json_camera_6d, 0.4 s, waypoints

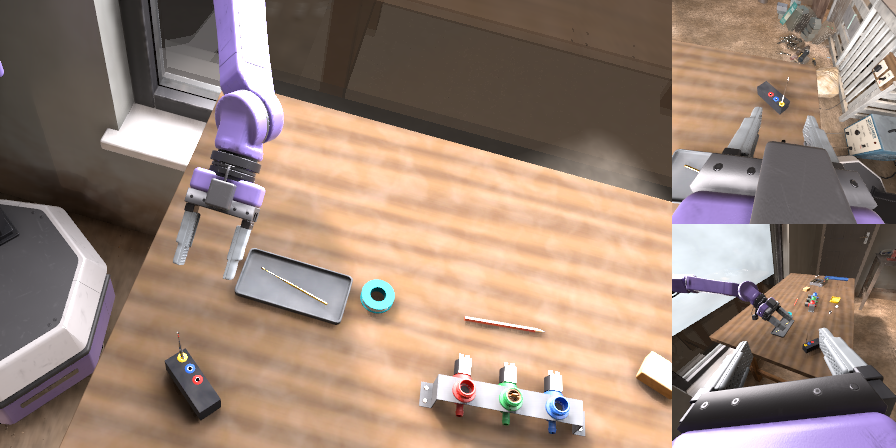R -455 -22 870, 90 7 44, 24 76 -61, 94. L -179 54 1086, -29 96 -1, -96 -29 6, 60. Camera 1102, 11 -53 -84
{"right": {"position": [-0.455, -0.022, 0.870], "rotation": [0.375, -0.646, -0.664, 0.237, 0.760, -0.605], "gripper": 0.094}, "left": {"position": [-0.179, 0.054, 1.086], "rotation": [-0.051, -0.024, -0.998, -0.956, -0.287, 0.056], "gripper": 0.060}}

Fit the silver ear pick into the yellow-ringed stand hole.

{"right": {"position": [-0.455, -0.022, 0.870], "rotation": [0.375, -0.646, -0.664, 0.237, 0.760, -0.605], "gripper": 0.094}, "left": {"position": [-0.178, 0.052, 1.085], "rotation": [-0.051, -0.024, -0.998, -0.956, -0.289, 0.056], "gripper": 0.060}}
